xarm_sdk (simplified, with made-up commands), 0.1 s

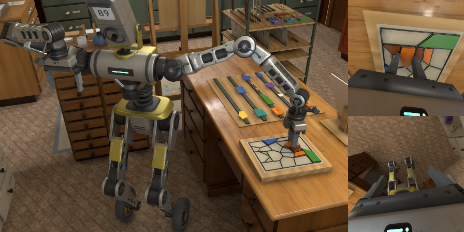R 318 -126 352, 0 0 -100, 0 -100 0, 110. L 57 722 52, 0 0 -100, 94 33 0, 33. Base. Camera 1281 631 931, -80 -28 -54, -30 95 -5
right.set_servo_cartesian([317.8, -126.0, 351.6, -180.0, 0.0, 0.0])
right.set_gripper_position(850)
left.set_servo_cartesian([57.1, 722.2, 52.2, -179.9, -0.1, 109.3])
left.set_gripper_position(252)
base.move(0.0, 0.0, 0.0)

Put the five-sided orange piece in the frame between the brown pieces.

left.set_servo_cartesian([57.1, 722.2, 46.2, -179.9, -0.1, 109.1])
left.set_gripper_position(229)
